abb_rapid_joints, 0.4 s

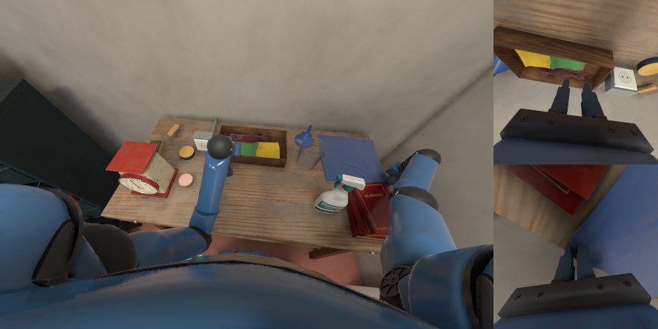R joints 42 53 30 0 -77 3, 565 -646 16, 8 -8 -99, 71 71 0, 11. L joints -16 11 129 -10 -103 11, 544 125 189, 61 0 -79, 0 100 0, 26. Torso joints 694. Base. Camera 100 9 747, 55 6 -83, 12 -99 0
T_ROB_R: MoveAbsJ [41.5,53.4,30.0,-0.3,-77.1,3.4], vmax, fine, tool0;
T_ROB_R: g_MoveTo 11.3;
T_ROB_L: MoveAbsJ [-15.6,11.0,128.5,-9.6,-102.5,10.6], vmax, fine, tool0;
T_ROB_L: g_MoveTo 25.7;
Set_torso [693.6];
Set_base [0.0,0.0,0.0];

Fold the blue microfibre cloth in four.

T_ROB_R: MoveAbsJ [41.4,54.5,26.9,-0.7,-75.4,3.5], vmax, fine, tool0;
T_ROB_R: g_MoveTo 4.4;
T_ROB_L: MoveAbsJ [-15.7,11.1,128.3,-9.7,-102.5,10.6], vmax, fine, tool0;
